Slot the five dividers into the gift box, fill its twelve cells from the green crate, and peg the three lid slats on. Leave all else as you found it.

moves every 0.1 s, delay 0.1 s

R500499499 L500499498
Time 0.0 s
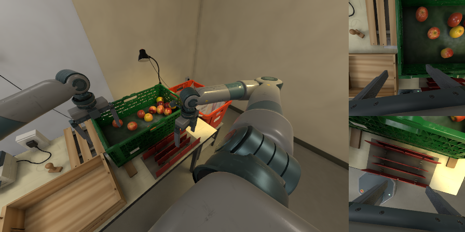C543 R517634348500600500567500574128e600565361 L418612338500600500567500574128e382554261 E452542

E510503
E535510
E568519
E600528
E619533
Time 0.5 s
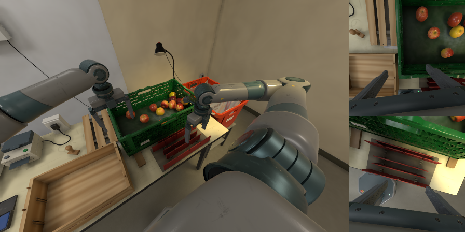C545 R537633345500600500579500562128e622564342 L438611351500600500579500562128e389553281 E462545

E621533
E604529
E572520
hold
hold
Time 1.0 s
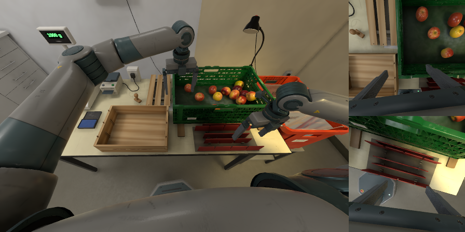C554 R592630311500600500599500512128e663561265 L511608368500600500599500512128e433550334 E493554

hold
hold
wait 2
R499499499500501500460 L498499498
R500497501500504500460 L488497493
R502495504500508500460 L475495486
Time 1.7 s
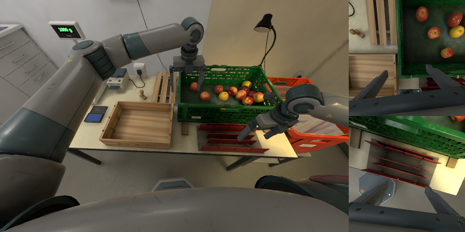C555 R595630308500600500600500509108e665560260 L515608368500600500600500509128e437549336 E495554

R504492507500515500460 L459492477
R505491510500520500460 L446490470
R506490512500523499468 L438488466
R507489513500524499500 L435488464e434498486
R507489513500524500500 L434488463e434497482
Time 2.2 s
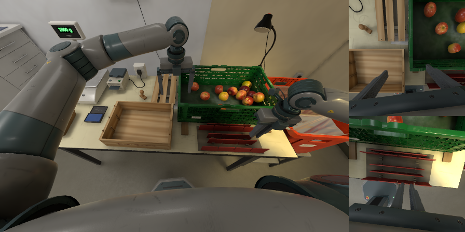C555 R597628311500600499599500488016e664560260 L500605360500600501600500509128e419550334 E495554

R508489513501524500500e499501503 L434488463e435495478
R508489513501524500500e498506504 L434488463
R508489513500524499500e498509506 L433488463e437487468
R507489513500524499500e498511506 L433488463e437480463
R507489513500525500500 L433488463e436483460
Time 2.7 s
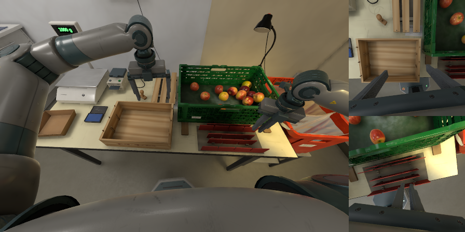C555 R600624317500600500590500456016e664561262 L474600345500600501600500509128e392547325 E495554

R507489513500525500500 L434488463e438487456
R507489513500525500500 L434488462e441495453
R507489512500524499500 L434488462e442496448
R507489513500524499500 L433488463
R507490512500524499500 L433488463
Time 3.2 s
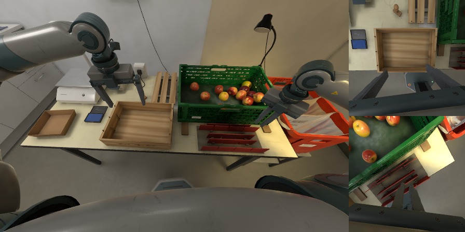C555 R603619323499600500569500427016e664564264 L447596331500600501600499509128e367542306 E495554

R507491511500524500500 L434488463
R507491511500524500500 L434488463
R507491513501524500500 L434488463
R508492514501524499500e497505509 L434488464
R508493514500525499500e498500509 L434489463
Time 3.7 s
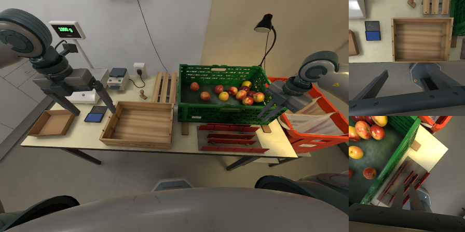C555 R607616328499600499540500409016e663567267 L421591316500600500600500509128e346542279 E495554

R508493514500525499500 L434489463
R508494513500524500500 L435489463
R507495512500522500500e497501509 L438489465
R507496511500520500500e499497506 L444490469
R505497509501516499500 L456493475
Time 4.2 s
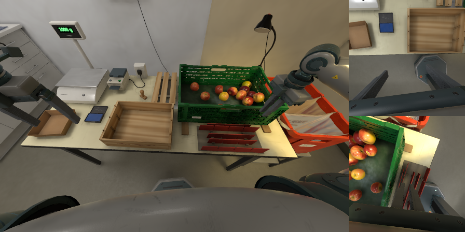C554 R610614334500600499507499400016e662567271 L395587302501600500600499509128e335544246 E495554

R504498506501511499500 L469496482
R502499503501506500500 L483498489
R502500501500503500500 L492499495
L497499498
hold
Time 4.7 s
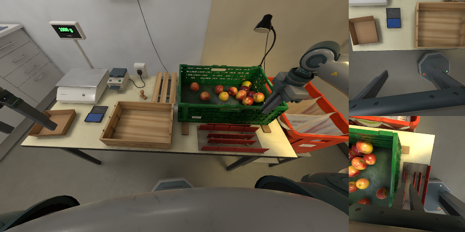C554 R611613337500600500492500400016e662566272 L382585295500600500600500509128e334546231 E495554

R500499499
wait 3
R500499498 L500499498
R500498498
hold
hold
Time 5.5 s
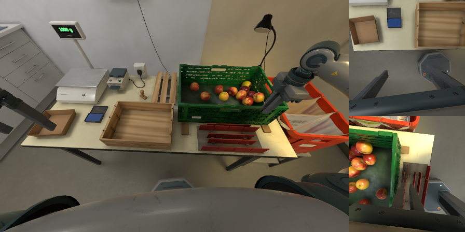C554 R611613337500600500491500400016e662566272 L382585295500600500600500509128e334546231 E495554

L501499499
hold
hold
L500499499 B499504501
B495514503
B489528506
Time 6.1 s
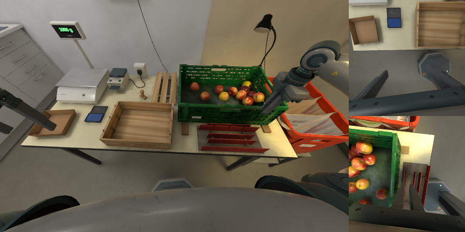C555 R611613337500600500491500400016e661566272 L382585295500600500600500509128e333545231 E495554

B483540509
B480549511
B478553512
B479552512
B482545510
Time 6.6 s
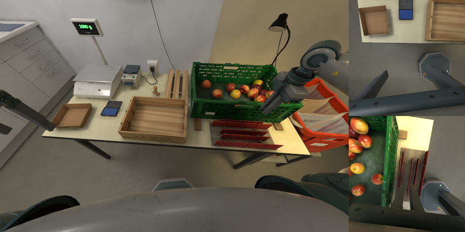C554 R611612337500600500491500400016e662566272 L382585295500600500600500509128e334546231 E495554

B487534508
B492520505
hold
R504502500
hold
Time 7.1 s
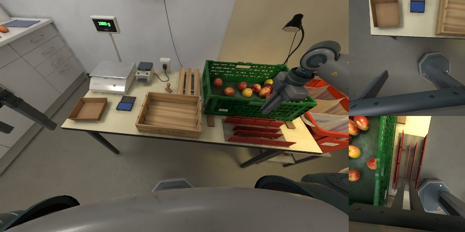C554 R612612338501600500491500400016e663566272 L383585296500600500600500509128e335545233 E495554

hold
hold
hold
hold
hold
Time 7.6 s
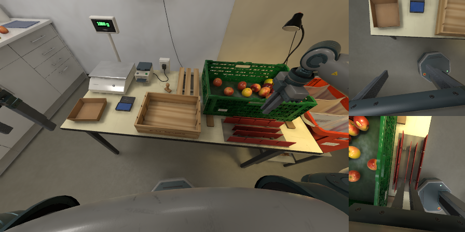C554 R611613337500600500491500400016e662566272 L382585295500600500600500509128e334546231 E495554

hold
E486500
E459499
E430498
E415498
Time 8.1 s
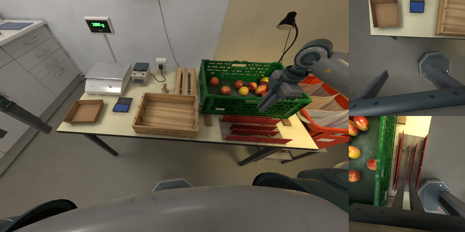C554 R605613343500600500497500400016e659566281 L379585289500600500599500514128e334545222 E492554

E421498
E447499
hold
hold
hold
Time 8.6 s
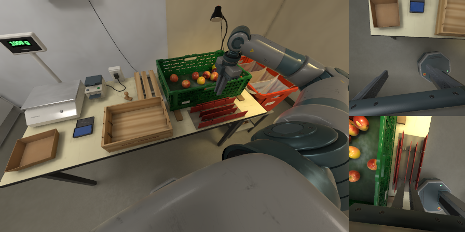C554 R560613372500600500531500405016e632566332 L366585243500600500588500548128e347546165 E472554

hold
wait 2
R503504492
R506512484
R510527476
R512540472500501500500
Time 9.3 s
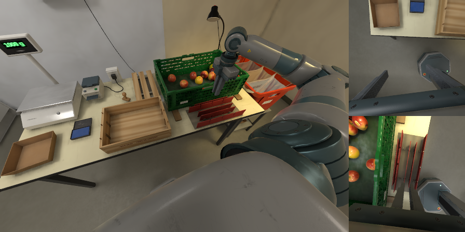C554 R559614371500600500532500405016e632565332 L366585241500600500587500548128e348546163 E471554

R513550470
R513553470500501501500
R512551472
R510545476
R507534483
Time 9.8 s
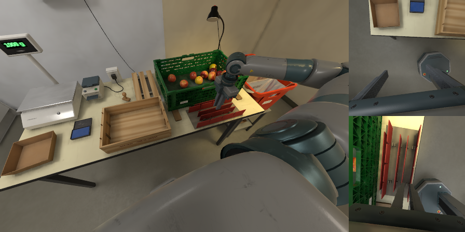C554 R564634360500600500531500405016e640556324 L366585241500600500587500548128e348546163 E471554

R504524490
R503513495
R501506498
hold
hold
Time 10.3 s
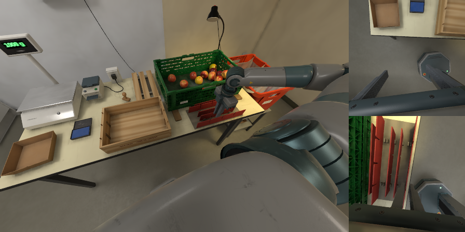C554 R566644355500600500531500405016e641554322 L366585241500600500587500548128e348546163 E471554

hold
R500507499
R499515499
R499523499500501500500
R499526499
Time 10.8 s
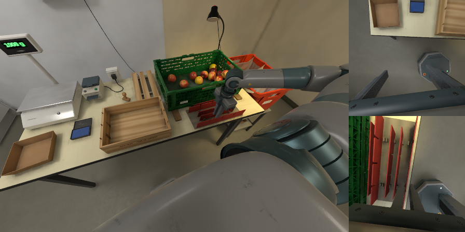C554 R566647356500600500531500405016e641556322 L366585241500600500587500548128e348546163 E471554

R500526499
R500524499
R500521499
R500517499
R500511499
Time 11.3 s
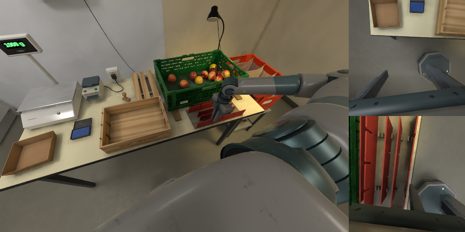C554 R565657355500600500531500405016e639562323 L366585241500600500587500548128e348546163 E471554

hold
hold
R501500499500500500484
hold
hold
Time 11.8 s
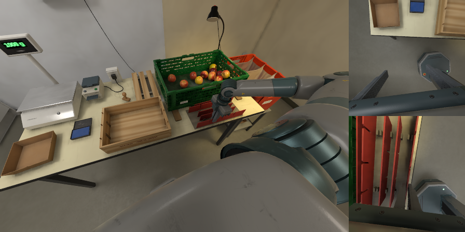C554 R565659355500600500531500405003e639564323 L366585241500600500587500548128e348546163 E471554

hold
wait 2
R500490499
R500480499
R500468500
R498460500
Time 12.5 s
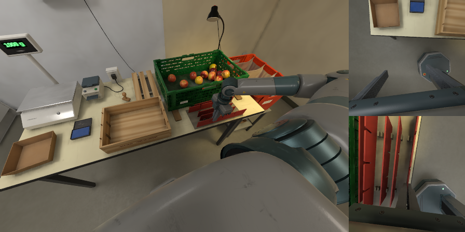C554 R565656355500600500531500405003e639563323 L366585241500600500587500548128e348546163 E471554

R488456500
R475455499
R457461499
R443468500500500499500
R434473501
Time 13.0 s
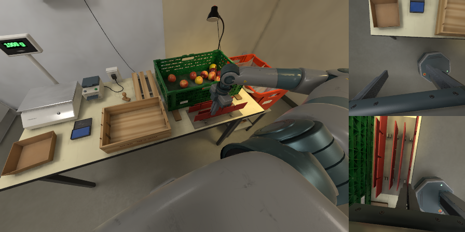C554 R556639356500600500530500405003e638563326 L366585241500600500587500548128e348546164 E471554

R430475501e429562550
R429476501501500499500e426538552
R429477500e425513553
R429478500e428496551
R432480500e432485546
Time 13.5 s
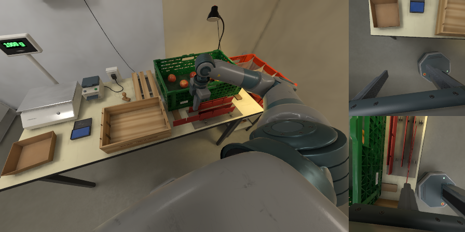C554 R528630356501600500530500405000e612585345 L366585241500600500587500548128e348546163 E471554

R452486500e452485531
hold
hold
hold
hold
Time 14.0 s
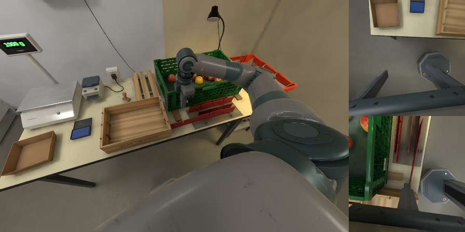C554 R513625356502600500530500405000e594581356 L366585241500600500587500549128e348546163 E471554

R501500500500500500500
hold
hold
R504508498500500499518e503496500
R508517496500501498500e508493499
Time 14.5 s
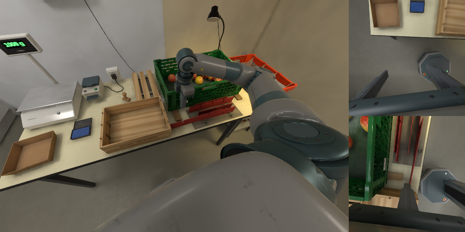C554 R513626356502600500530500405000e594581357 L366585241500600500587500548128e348546163 E471554

R512527494500501497500e511490498
R514534493500501497500e512495496
R516537493500501496500e511503494
R516537493500501496500e508509493
R513531494500501497500
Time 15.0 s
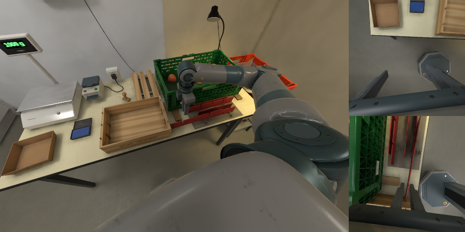C554 R518638354506600500529498404018e598579355 L366585241500600500587500548128e348546163 E471554

R510523495500501498500
R507513497
hold
hold
hold
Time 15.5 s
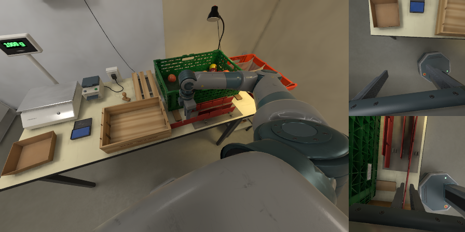C554 R521645353509600500528498404018e600582353 L366585241500600500587500548128e348546163 E471554

hold
R501506499
R501513499
R502519499
R503521500
R503521500
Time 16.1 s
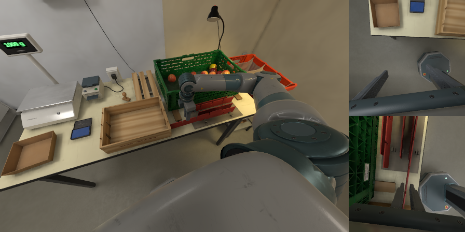C554 R521650353509600500528498404018e600583353 L366585241500600500587500548128e348546163 E471554

R503520499
R502517500
R502514499
R501509500
hold
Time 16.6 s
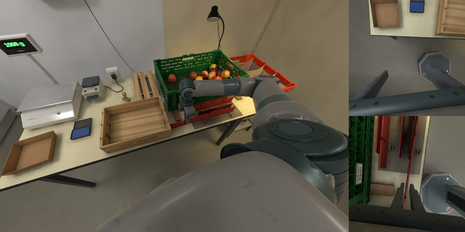C554 R522657353509600500528497404018e601586351 L366585241500600500587500548128e348546163 E471554

hold
R501500499500500500482
hold
hold
hold
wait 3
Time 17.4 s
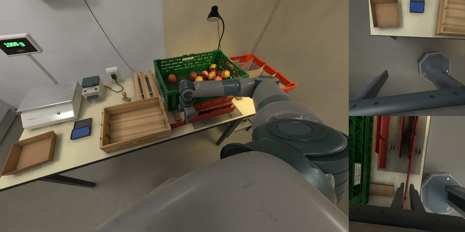C554 R522658352509600500528497404014e601587351 L366585241500600500587500548128e348546163 E471554

hold
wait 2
R502490500
R504481500
R505471500
R505464499500500501500
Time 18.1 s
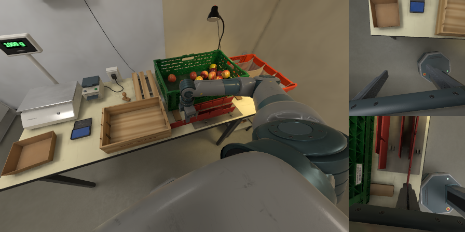C554 R522656352509600500528497404003e601586351 L366585241500600500587500548128e348546163 E471554

R503454499500500503500
R502446499500500505500
R495442498500500506500
R486446495500500506500
R469462490
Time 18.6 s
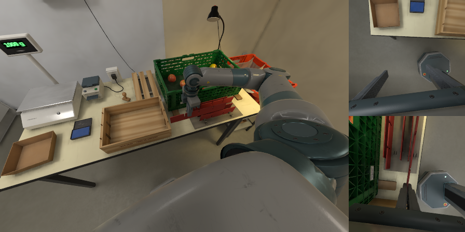C554 R523637352504600500528499404003e605577352 L366585241500600500587500548128e348546163 E471554

R451479484500499502500e448503525
R439491482500499500500e431499531
R433496482e426491531
R432498483e424486527
R431498485e423489521
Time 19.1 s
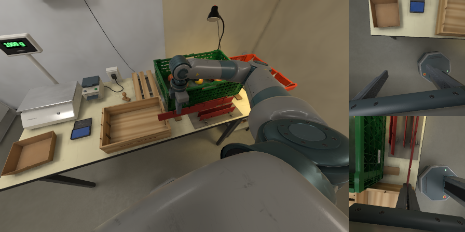C554 R504628347501600500529500404003e585575361 L366585241500600500587500548128e348546163 E471554

R431498488500499500500e424484517
R430498493e423487511
R430498498501499500500e426490506
R430499502501500500500
R431499507501500500500
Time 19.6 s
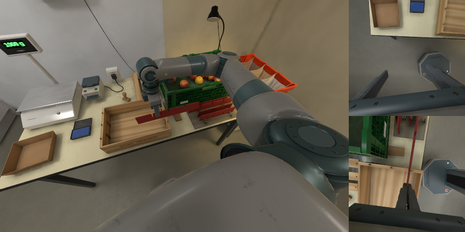C554 R475628343503600500529499404003e554570368 L366585241500600500587500549128e348546163 E471554

R431498511501500500500
R432498515
R433499518501499500500
R434499522
R435499524
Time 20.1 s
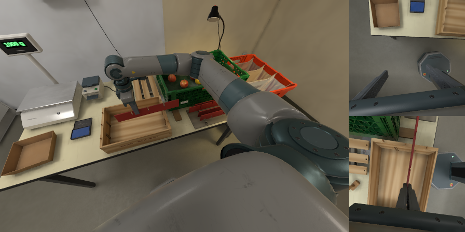C554 R447627347504600500530499404003e527568366 L366585241500600500587500548128e349546163 E471554

R440500524
R448503522
R465507516502500501500
R482511509
R495510504
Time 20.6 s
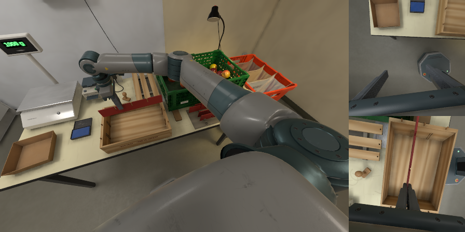C554 R424628356505600500530499405003e506565358 L366585241500600500587500549128e349546163 E471554

hold
R502502501500500500500
hold
hold
hold
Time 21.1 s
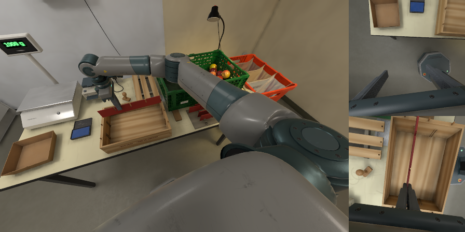C554 R422631357504600502530500405003e505567357 L366585241500600500587500548128e349546163 E471554

hold
hold
R502498500
hold
R502498500
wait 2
R502505500
R502510499
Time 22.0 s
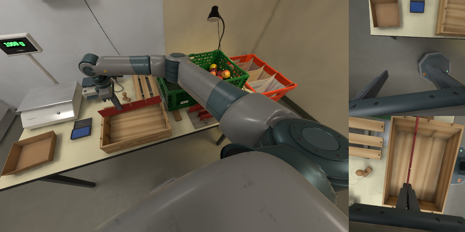C554 R422631357504600501530500405003e505567358 L366585241500600500587500548128e349546163 E471554

R502513499
R501513499
R500512499
R500512498
R500512499
